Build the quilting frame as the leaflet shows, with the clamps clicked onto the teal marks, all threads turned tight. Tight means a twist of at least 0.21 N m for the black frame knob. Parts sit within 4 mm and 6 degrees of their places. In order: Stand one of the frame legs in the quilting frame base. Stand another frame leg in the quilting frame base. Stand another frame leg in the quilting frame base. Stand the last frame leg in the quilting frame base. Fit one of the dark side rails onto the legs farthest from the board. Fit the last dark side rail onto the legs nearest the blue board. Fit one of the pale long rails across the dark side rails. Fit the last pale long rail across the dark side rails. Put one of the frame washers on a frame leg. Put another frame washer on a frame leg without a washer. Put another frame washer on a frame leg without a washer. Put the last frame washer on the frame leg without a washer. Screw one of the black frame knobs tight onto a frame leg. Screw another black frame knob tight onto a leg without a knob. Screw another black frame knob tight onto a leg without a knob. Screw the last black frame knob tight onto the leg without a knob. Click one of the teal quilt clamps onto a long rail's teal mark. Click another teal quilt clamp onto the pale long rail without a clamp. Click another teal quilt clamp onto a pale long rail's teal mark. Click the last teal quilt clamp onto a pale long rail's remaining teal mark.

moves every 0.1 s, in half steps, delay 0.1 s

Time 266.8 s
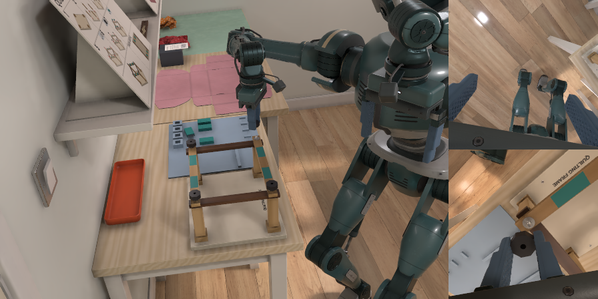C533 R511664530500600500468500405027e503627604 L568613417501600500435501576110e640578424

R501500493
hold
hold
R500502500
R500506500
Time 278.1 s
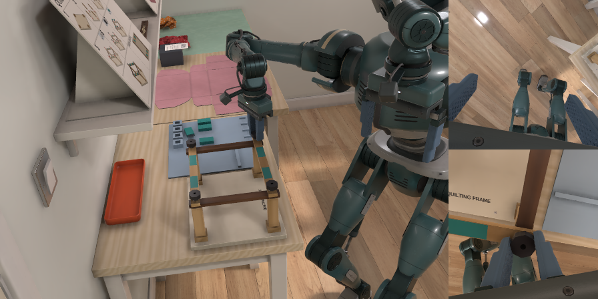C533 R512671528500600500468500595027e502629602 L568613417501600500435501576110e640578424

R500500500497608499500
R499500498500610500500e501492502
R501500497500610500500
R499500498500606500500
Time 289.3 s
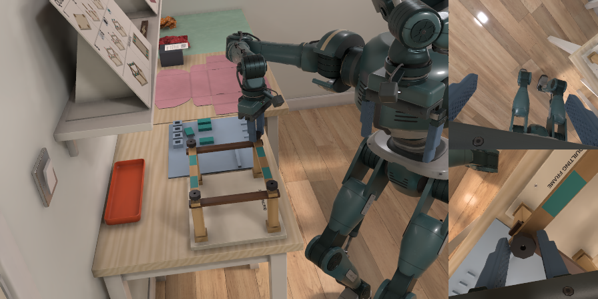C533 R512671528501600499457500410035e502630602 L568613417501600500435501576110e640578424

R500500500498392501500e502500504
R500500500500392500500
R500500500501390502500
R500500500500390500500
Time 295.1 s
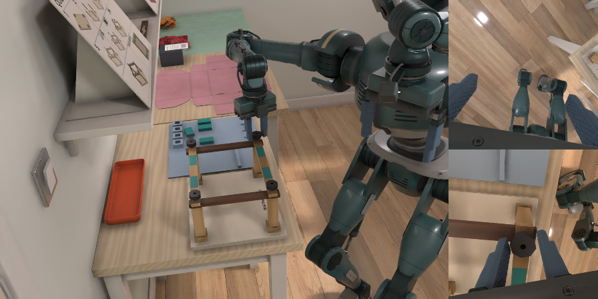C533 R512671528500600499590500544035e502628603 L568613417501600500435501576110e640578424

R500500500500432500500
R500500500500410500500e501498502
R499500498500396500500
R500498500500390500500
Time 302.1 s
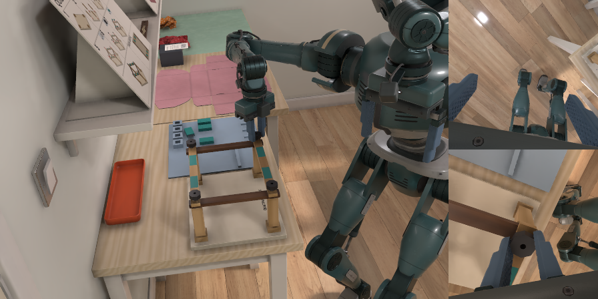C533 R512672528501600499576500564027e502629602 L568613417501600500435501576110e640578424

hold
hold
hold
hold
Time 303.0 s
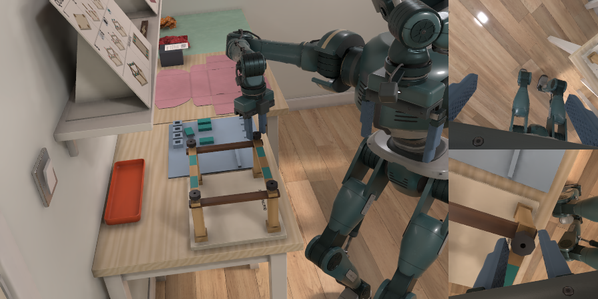C533 R511669529501600499578500563038e502628603 L568613417501600500435501576110e640578424

R463516549500472500500
R456532561500466500500
R452536565500464500500
R451538568500464500500
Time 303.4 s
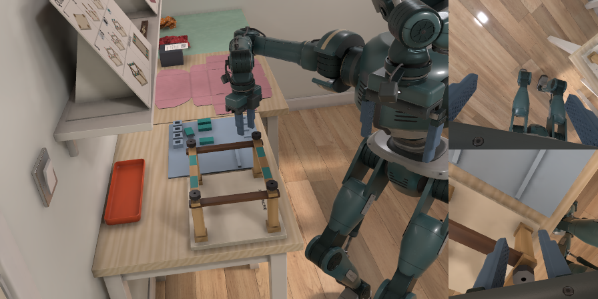C533 R503672539501600499562500578038e508630612 L568613417501600500435501576110e640578424

R452538567501466502500
R452536567501466502500
R450536566500464500500
R450538566500464500500
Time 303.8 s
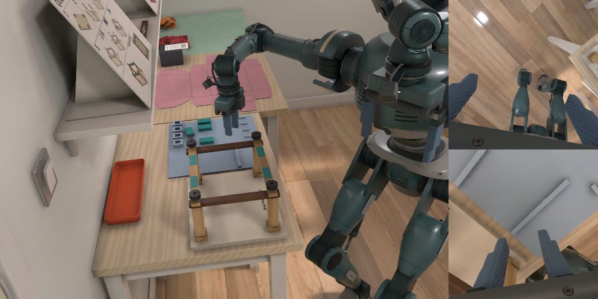C533 R492680554500600499540501592038e518631624 L568613417501600500435501576110e640578424

R452538567501464502500
R452536567500464500500e527506520 Le500500500
R452536565500466500500
R451536564499466503500
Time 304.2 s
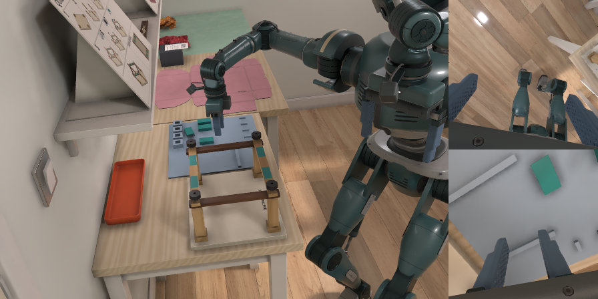C533 R479690571500600499510501599038e526631630 L568613417501600500435501576110e640578424

R455536564501466502500
R464526550500474500500
R474518534500482500500
R486510518501490502500
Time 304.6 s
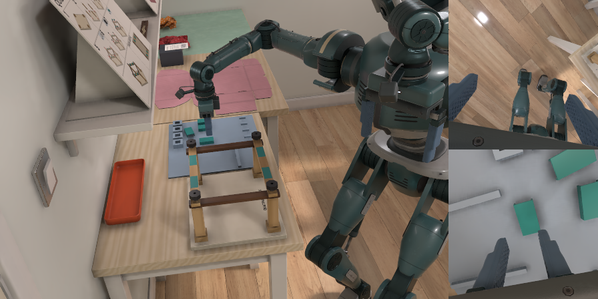C533 R471696582500600499490501599038e528631631 L568613417501600500435501576110e640578424

hold
hold
hold
R495516498
R488534499
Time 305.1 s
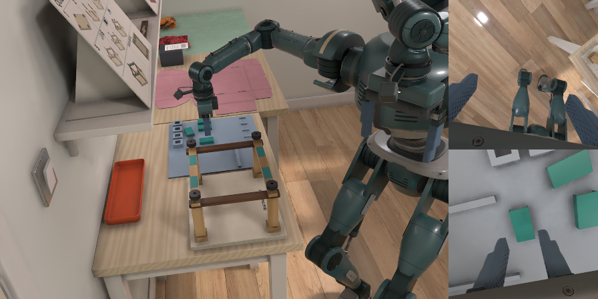C533 R470696582500600499489501599038e528631631 L568613417501600500435501576110e640578424

R489536501
R496530502
R500526500
R500524500
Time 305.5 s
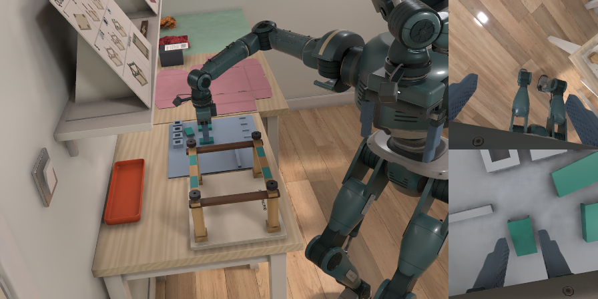C533 R469704582500600499489501599038e525631629 L568613417501600500435501576110e640578424

R500516500
R500504500
hold
hold
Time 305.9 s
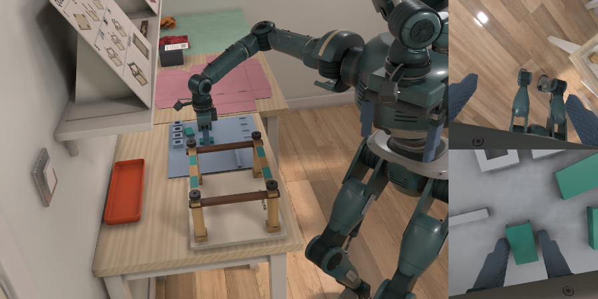C533 R469707582500600499489501599038e525631629 L568613417501600500435501576110e640578424

R500500500500500500462
hold
hold
hold
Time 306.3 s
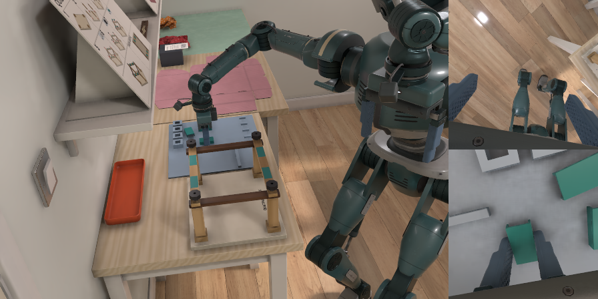C533 R469707582500600499489501599028e525631629 L568613417501600500435501576110e640578424

hold
hold
R499474494
R499446485500498500500
R501436464500484500500
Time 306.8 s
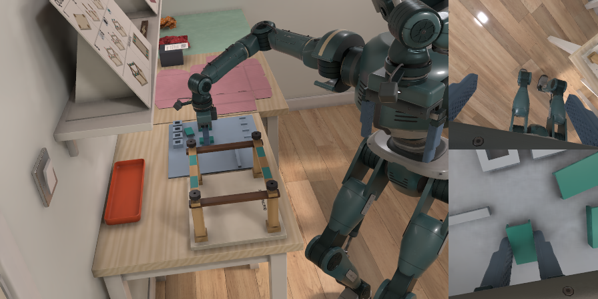C533 R468703581500600499488501599027e525631629 L568613417501600500435501576110e640578424

R500438440500466500500
R499438423502458499500
R497436415499458498500
R500434411499458498500
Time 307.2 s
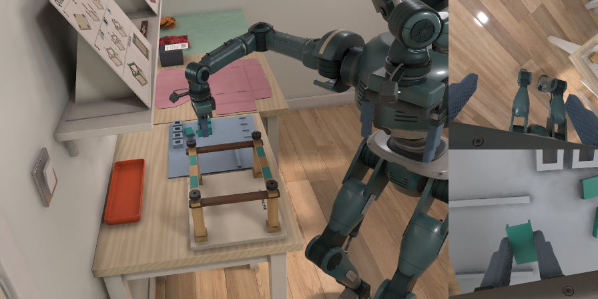C533 R468690570499600499468500595027e520631625 L568613417501600500435501576110e640578424

R501434413500456500500
R499436414500456500500
R499436414500458500500e452482437 Le500500500
R501444409500458500500
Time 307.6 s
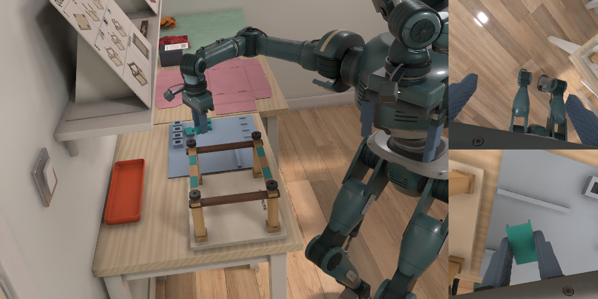C533 R468674548500600499435501576027e507629610 L568613417501600500435501576110e640578424

R500454402500456500500
R500472398500456500500
R498484394498456501500
R497496393498456501500
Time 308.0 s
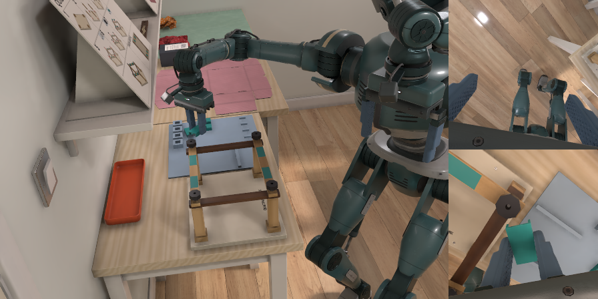C533 R469665527500600500414500550027e498626592 L568613417501600500435501576110e640578424

R499502392500458500500
R499504392501458502500
R499504392499458503500e492488404
R500504394498458501500
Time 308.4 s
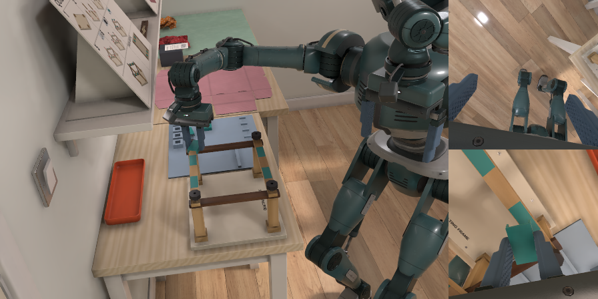C533 R468665506500600500403500523027e494625575 L568613417501600500435501576110e640578424

R500502398498460501500
R499504419498468501500
R499504443498476501500
R499502470
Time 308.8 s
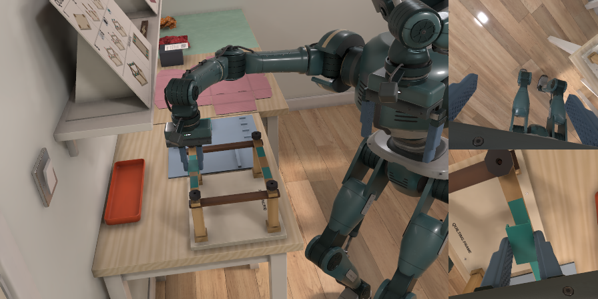C533 R469666484500600500400500494027e495624554 L568613417501600500435501576110e640578424

hold
R498500501500500500500
hold
hold
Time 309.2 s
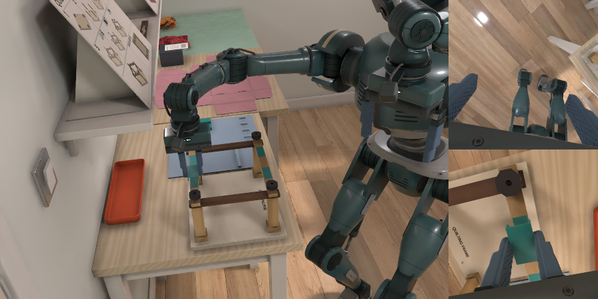C533 R468666480500600499401500489027e496624550 L568613417501600500435501576110e640578424

hold
R500504500
R500510500
R500512500
R500512500
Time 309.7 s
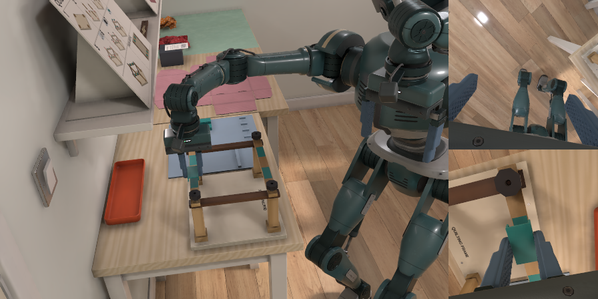C533 R468667480500600499401500489027e496624550 L568613417501600500435501576110e640578424

R500510500
R500510500
R500512500
R500512500
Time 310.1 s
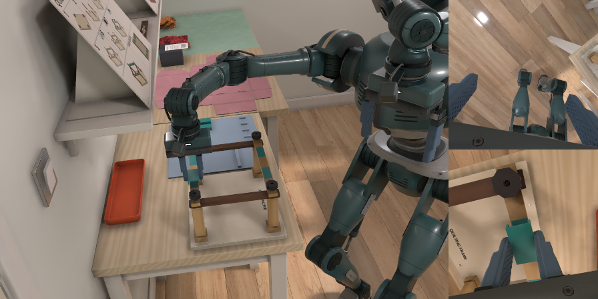C533 R468670480500600499401500489027e495626550 L568613417501600500435501576110e640578424

R500510500
R500510500
R500512500
R500512500
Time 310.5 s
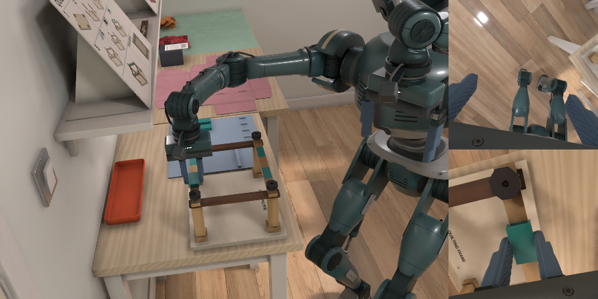C533 R468672480500600499401500489027e495627550 L568613417501600500435501576110e640578424

R500512500
R500510500
R500510500
R500516500
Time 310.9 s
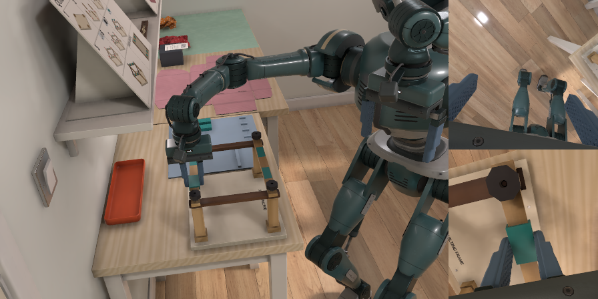C533 R468674480500600499401500489027e495628551 L568613417501600500435501576110e640578424

R500520500
R500526500
R500530500502500499500
R500534500
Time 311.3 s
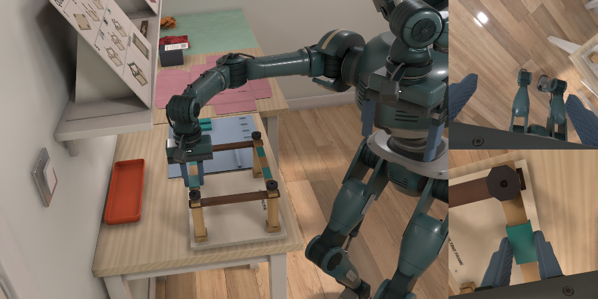C533 R468674480500600499401499489027e495628551 L569613418501600500435501576110e640578424

R497502499500500500500
R499502498
R499502498500500500500
hold
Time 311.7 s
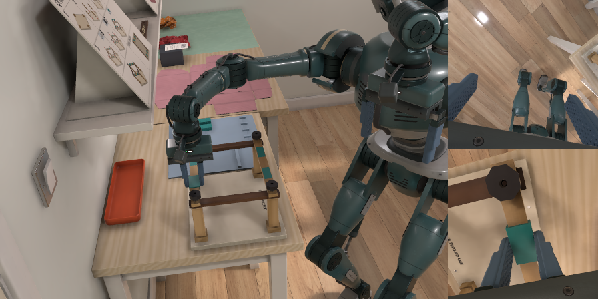C533 R468674480500600499401500489027e495628551 L568613417501600500435501576110e640578424

hold
hold
R500500500
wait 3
R500500500500500500510
R500500500500500500509
